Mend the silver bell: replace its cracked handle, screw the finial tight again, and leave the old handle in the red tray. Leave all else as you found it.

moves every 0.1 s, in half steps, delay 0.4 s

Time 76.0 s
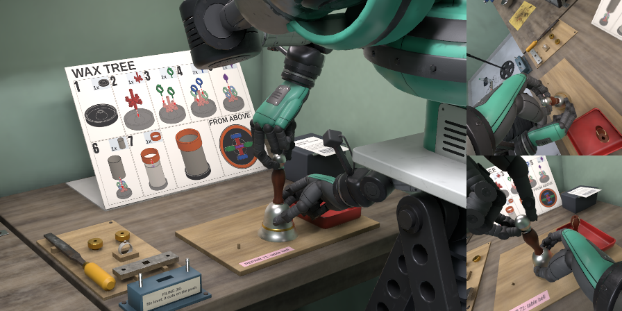C519 R520637575421561504504500600042t516519624i524573625m507576625r490543556l478542551e618586496 L519611575523597508592475531016t516469624i525438625m506438625r490460559l479460554e490540507

L502502505498630499500r499499499e453474472
L503502503498630499500t500488497i499507498r500498499
L504502501498628499500t501484495i499509497m500506497
L504502501498622499500t501481494i498511497m500508497e478484485
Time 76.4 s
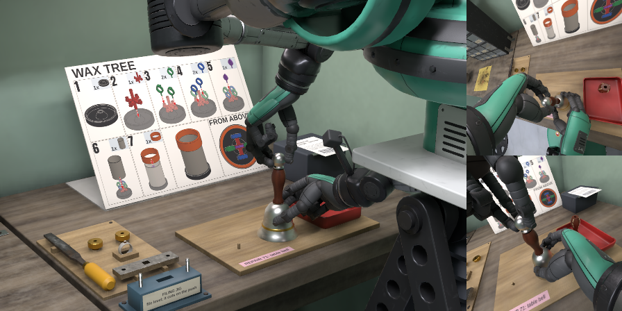C519 R519637575421561504504500600042t516519624i524573625m507576625r490543556l478542551e618586496 L519611575520597487582476448017t516470624i524438626m506438625r490459557l478459551e479536501

L504502501498618499500
L504502500499612497500
L503502499499610497500
L503502499499610497500t500484495
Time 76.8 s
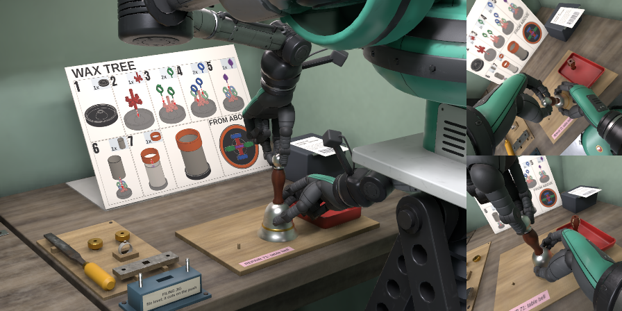C519 R519637575421561504504500600042t516518624i524573625m507576625r490543556l478542551e618586496 L519611575502597475511475404016t516469624i525438625m506438625r490457556l478458551e473532497

L503502499498612499500t500486496i498510497m500507497
L503502497498618499500i498509497e538514529
L501502496498626499500t500487496m500506497
L499502497498630499500i498508498
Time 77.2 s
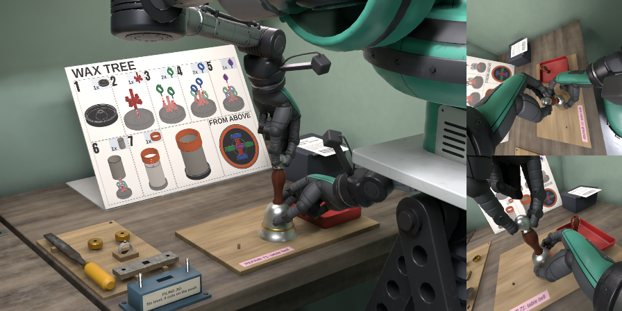C519 R519637575421561504504500600042t516518624i524573625m507576625r490543556l478542551e618586496 L519611576485597481441476423016t516469624i524438626m506438625r490457556l478458551e474533497

L499500497498632499500t501488497m500505498
L497500497499632502500t501487496i499508497m500506498e569494545
L497500497499630502500t501488497i499507497m500505498
L494500498499630502500t500494499i499503499m500502499
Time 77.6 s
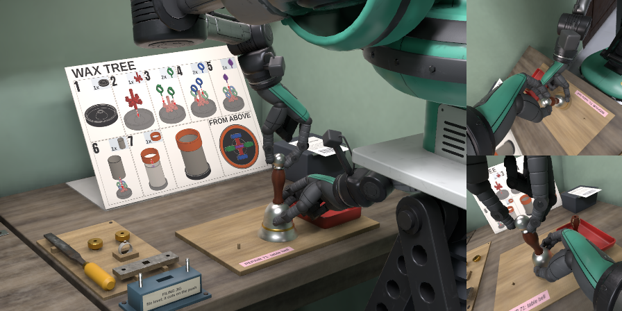C519 R519637575421561504504500600042t516518624i524573625m507576625r490543556l478542551e618586496 L519611575476597495405476481016t515469624i524439626m506438625r490457556l478458551e480535502

L494498500497628501500t500500499i500499501m500499500e552502521
L496498500497560501500t500501500i500498501
L499500502500462500500t500501500i500498500m500498500
L501502503503392499500t500502500i500498500m500498500
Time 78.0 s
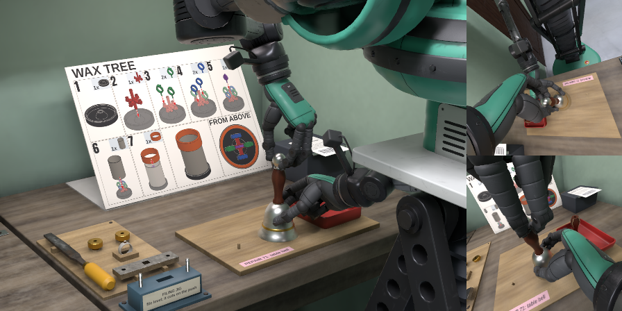C519 R520637575421561504504500600042t516518624i524573625m507576625r490543556l478542551e618586496 L519611575483597518433475570017t515470624i524439625m506438625r490457556l478458551e495535511

Rt499530492m499484496 L503502503503372499500t500503500i499496500m500496500
L502502505501370498500t500504500i500494500m500496500r500502504l501502502e437514462
L502500507501370498500t500502500i500496499r500501503l501502505
L502500507503368499500m500499500r500502507l500501504
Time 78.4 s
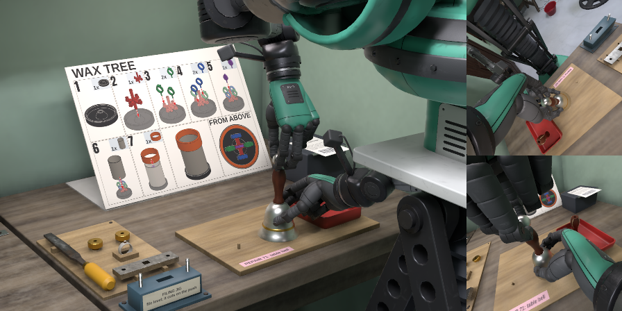C519 R520637575421561504504500600042t516518624i524573625m507576625r490543556l478542551e618586496 L519611575486597521447475581021t515472624i524436626m506435625r490457556l478458551e495537510

L502500507504368500500r500500504l500501503e437504451
L500500506504374500500r500500504
L498500506503380497500r500500502l500500502e455486466
L499502504503386497500r500500502l500500502
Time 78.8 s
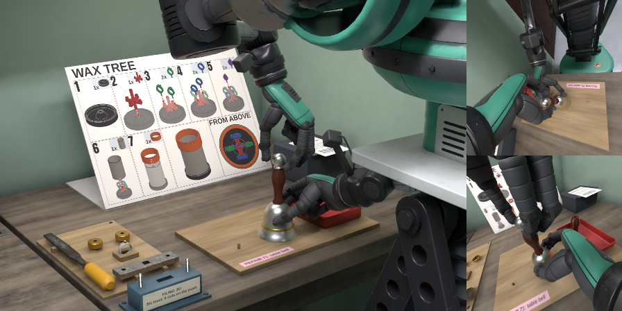C519 R519637575421561504504500600042t516518624i524573625m507576625r490543556l478542551e618586496 L519611575476597505405475521029t515475624i524431626m506431625r490458559l479460553e486539505

L499500504503386499500r500500502e476486485
L499500504502386501500l501500502
L496500505503382499500r500501501
L495500502503378499500r500501501
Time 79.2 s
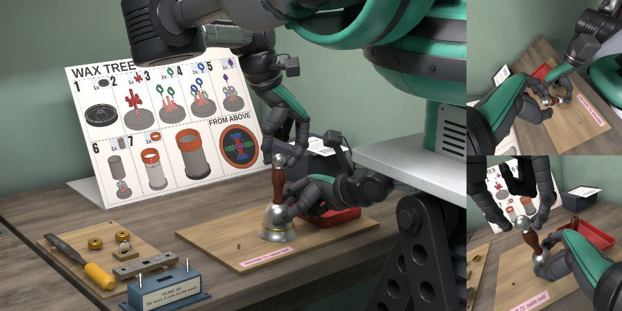C519 R519637575421561504504499600042t516518624i524573625m507576625r490543556l478542551e618586496 L519611576482597483430475433029t515475624i524431625m506431625r490459564l478461557e474538495

L495498502503372499500l500500501e521516512
L496498500500370500500
L497500501500368500500e545520529
L498502499500368500500
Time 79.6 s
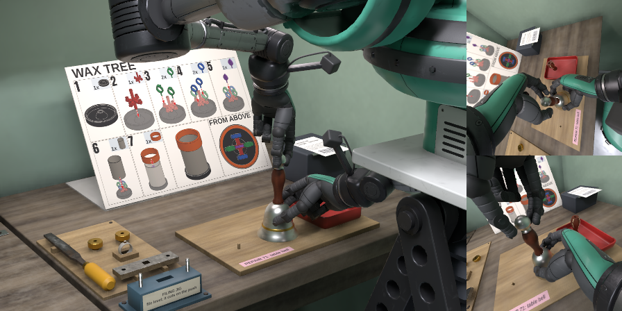C519 R520637575421561504504500600042t516518624i524573625m507576625r490543556l478542551e618586496 L519611575499597476498476403029t515475624i524431625m506431625r490459566l479461559e473539494

L498502499502370501500
L499500497500370500500e564524530
L500500496500370500500
L502500494498368499500t500498500i500502500m500503500e568514529
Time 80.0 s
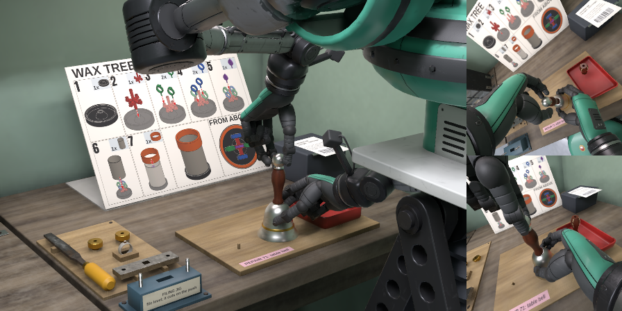C519 R519637575421561504504499600042t516518624i524573625m507576625r490543556l478542551e618586496 L519611576519597485574476437029t515475624i524431625m506431625r490460566l479461560e481543499

L502502494498370499500t500496500i500505500m500505500e557494532
L501500496500378500500m500505500e539470534
L498498499502420501500t500496500i500505500m500505500
L499498502500466500500t500497500m500503500
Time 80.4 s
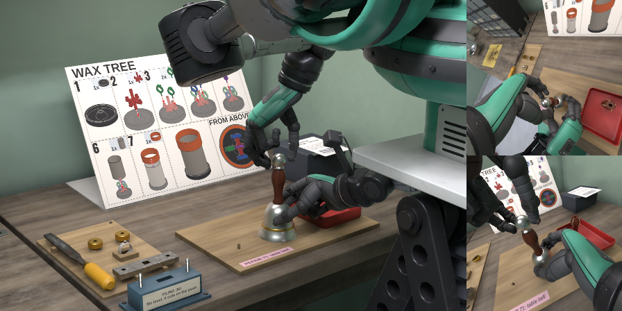C519 R520637575421561504504499600042t516518624i524573625m507576625r490543556l478542551e618586496 L519611576524597506595476518029t515475624i524431625m506431625r490460566l479461560e494548504

Lt500496499m500503498
Lt501487496i499505498m500507497r500500497l500500498
L499502502500500500500t502478492i498510496m499511495l501500497
L499500504500526500500t503477492i498511496m499512495r500500497e482480502
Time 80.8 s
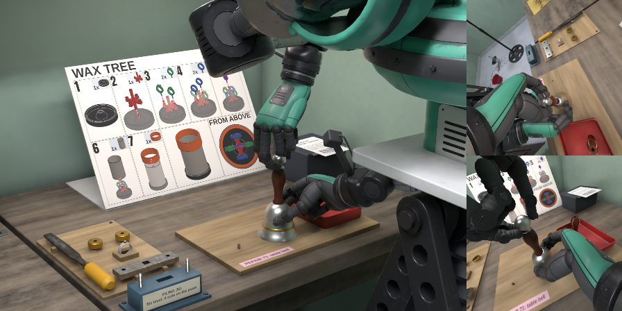C519 R520637575421561504504500600042t516518624i524573625m507576625r490543556l478542551e618586496 L519611575515597519562476575020t515471624i524436625m506436626r490460566l479461560e499544509

L497500503500574500500t503477492i498512496m499513495r500500497l501499497
L494500504498614499500t502478492r500500497e446468491
L496502505497628501500r500500497l500500498
L498502506497630501500r500500497l500500498
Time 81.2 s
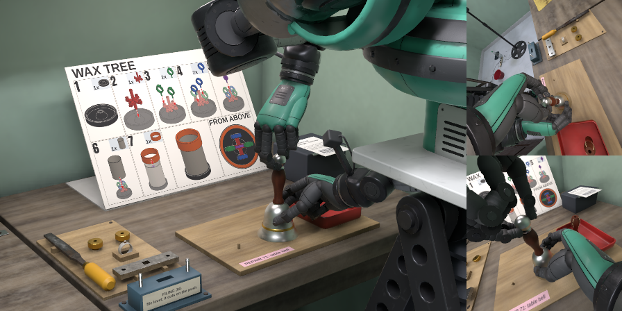C519 R520637575421561504504500600042t516518624i524573625m507576625r490543556l478542551e618586496 L519611575515597519561476575017t515469623i524438625m506437625r490460564l479461557e498543509

L500502506497630501500
L500502506498630499500t501478492i498511497m500511495r500499497l500499498
L500502506498630499500
L502502505498630499500t500479493i499510497l500499498e453474472
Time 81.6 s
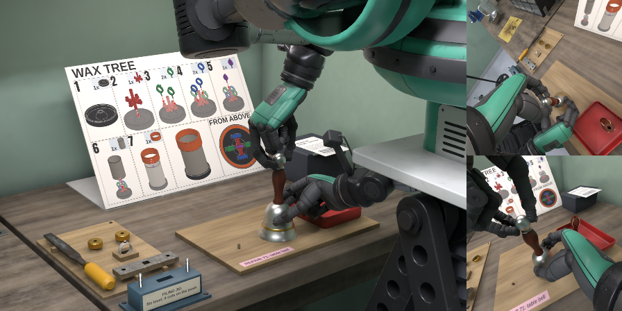C519 R520637575421561504504499600042t516518624i524573625m507576625r490543556l478542551e618586496 L519611575524597506594476523016t516469624i523438625m505438625r490460561l479460555e490539507

L503504503497630501500t500480494m501510496r499499499
L504504501498626499500t500482494i499509497m501509496l500499499
L504504501498622499500t500483494i498508497r499499499e477482483
L504504500498618499500t499485496i498506498m499508497r500499499
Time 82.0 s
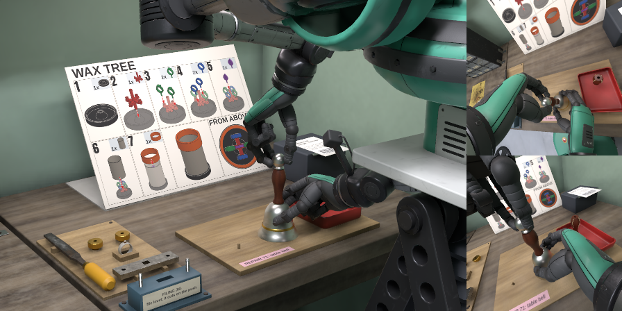C519 R520637575421561504504499600042t516518624i524573625m507576625r490543556l478542551e618586496 L519611576518597483569476432016t516469624i523438625m505438625r490459557l479459552e477534500

L503504499498614499500i499507498r500498499
L503504499498610499500t500483494i499508497m499510496
L501504498499608497500i499509497
L501504498498608499500i498508497m500509496
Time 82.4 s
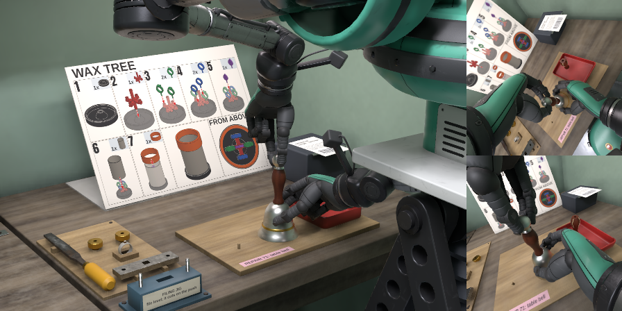C519 R520637575421561504504499600042t516518624i524573625m507576625r490543556l478542551e618586496 L519611576498597476494475403017t515469624i524438625m507437625r490458556l478458551e473530498

L501504498496612499500t500482494i498509497m500510496
L501502496496622499500t500480493i498510497m500511495e547516534
L500502496496628499500t501478492i498511496m500512495
L499502497496630499500
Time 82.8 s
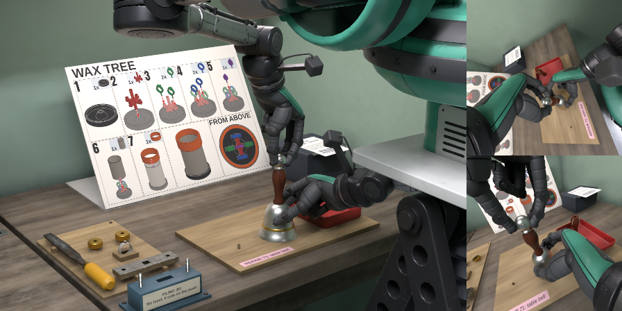C519 R520637575421561504504499600042t516518624i524573625m507576625r490543556l478542551e618586496 L519611576482597484429476434016t515469624i524438625m506438625r490457556l478458551e475533498

L499502497496630500500t501478492
L497500497497632501500
L496500499497632501500t500489497i499506499m500506498
L494500498496630500500t500499500i501500500m500501500
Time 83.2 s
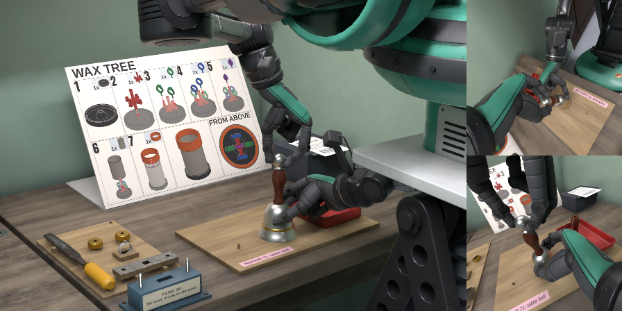C519 R519637575421561504504499600042t516518624i524573625m507576625r490543556l478542551e618586496 L519611575475597503403475509016t515469623i523438625m506438625r490457556l478458551e485535506

L496500499497576501500t500501500i500499500m500499500
Rt498531491 L499500502500482500500t500501500i500498500m500498500
L503502503500404500500t500501500i499498500m500498500
L503502503501372498500t500502500i500497500m500498500
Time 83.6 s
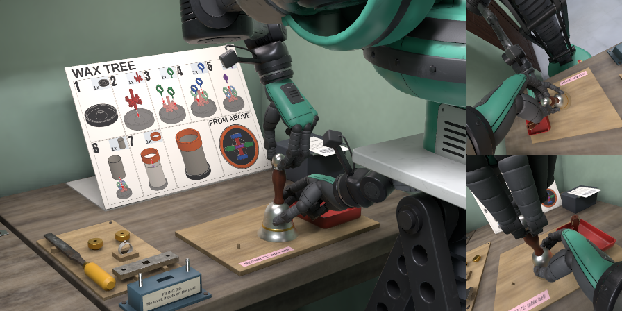C519 R519637575421561504504499600042t516518624i524573625m507576625r490543556l478542551e618586496 L519611575487597521447475581017t515469624i523438625m506437625r490457556l478458551e497535512

L502502505501368498500t500503500i500497500m500498500
L502500507503368499500i500498500
L502502505503370499500m500498500r500502503l501502502e432508453
L502500505503370499500i500499500r500501503l500501502
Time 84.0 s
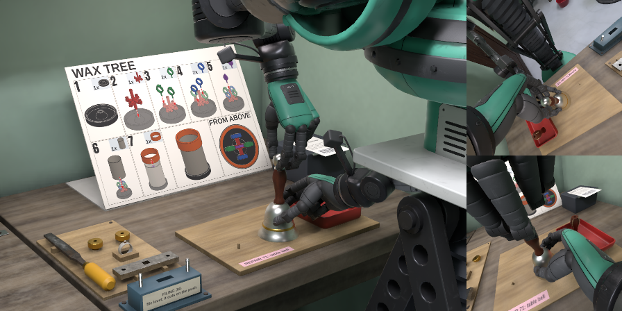C519 R520637575421561504504499600042t516518624i524573625m507576625r490543556l478542551e618586496 L519611575483597518434475571022t515472624i523435625m505435626r490457556l478458551e493537510

L500500506503374499500m501498500r500502506l501502506
L500500506503382499500t501501500i500499500r500501503l500500504
L498500506503388499500i500499500r500500502l500501502e466482477
L499500504503388499500r500502503l500500502
